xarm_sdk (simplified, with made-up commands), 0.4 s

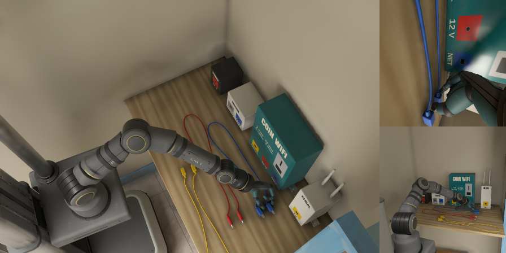R 630 -252 853, 3 -73 -68, 100 5 0, 13, tips 12 21 104, 13 57 106, 5 36 62. Base. Camera 291 -516 2254, 13 41 -90, 93 -37 -4
arm.set_servo_cartesian([629.7, -252.3, 853.5, -179.7, 47.1, 93.1])
arm.set_gripper_position(138)
arm.move_thumb(12.4, 21.1, 104.3)
arm.move_index(13.1, 57.4, 105.6)
arm.move_middle(5.1, 36.2, 62.2)
base.move(0.0, 0.0, 0.0)

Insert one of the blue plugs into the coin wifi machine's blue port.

arm.set_servo_cartesian([629.8, -252.2, 853.5, -179.7, 47.1, 93.1])
arm.set_gripper_position(25)
arm.move_thumb(12.5, 27.4, 104.3)
arm.move_index(13.8, 47.1, 105.8)
arm.move_middle(5.1, 36.6, 61.5)
base.move(-0.1, -0.1, 0.0)
